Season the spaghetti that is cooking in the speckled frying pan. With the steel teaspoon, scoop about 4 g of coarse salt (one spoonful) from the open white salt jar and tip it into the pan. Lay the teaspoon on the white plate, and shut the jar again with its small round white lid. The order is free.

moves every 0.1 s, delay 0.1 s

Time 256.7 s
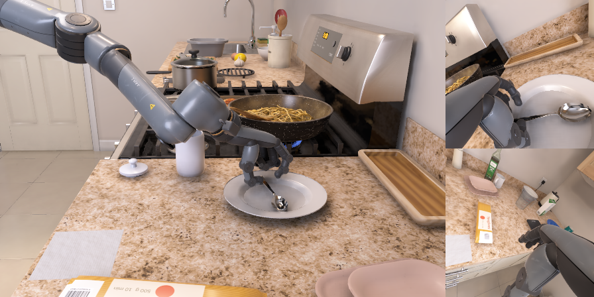C521 R408533361500600500572500431096t517487622i529606623m506607625r482607621e304492352 L523588441522597492418514445014t517475608i526433609m506456575r487460567e420521484

L499473501
L500472501
L499477500
L499487500
hold
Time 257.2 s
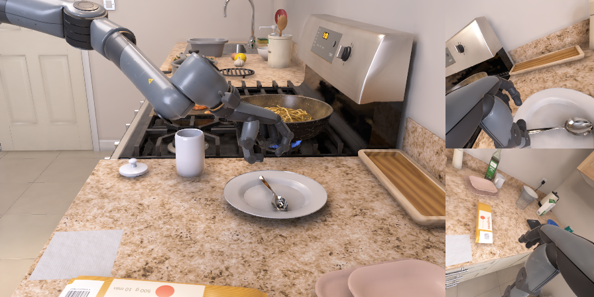C521 R408533361500600499572499431096t517487622i529606623m506607625r482607621e304492352 L523576442522597492418514445014t517475608i526433609m506456575r487460567e423516490

hold
hold
L500500500t500502503i500496505m500500504
Lt499512512i501484514m500495523
Lt500525515i502470515m500471543
Lt500533511i503470509m500446544
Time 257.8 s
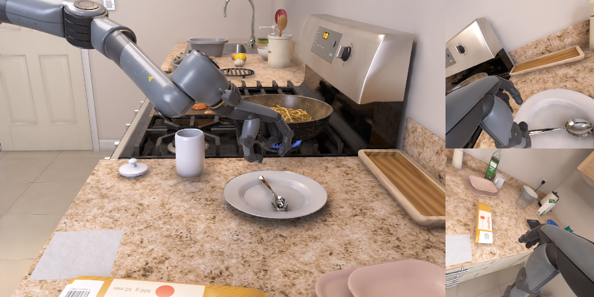C521 R408533361500600499572499431096t517487622i529606623m506607625r482607621e304492352 L523576442522597492418514445026t517481616i526422620m506455589r487460567e423515490

Lt501526503i502478500m500448526
Li501490498m500462508
Lt500506498m500482500
hold
hold
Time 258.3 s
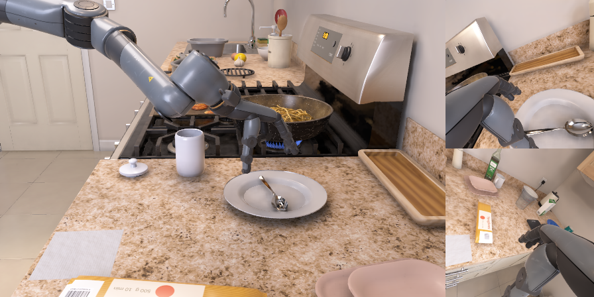C521 R408533361500600499572500431096t517487622i529606623m506607625r482607621e304492352 L523576442522597492418514445096t517512622i529395624m506394625r487460567e423515490

hold
L496488501t500495502i500501501m500501500
L491475502500501500500t500486502i499507501m500507500
L486462505500501501500t500482502i499511501m500512500e505477528
L481455506500501502500i499513500m500512500e504474529
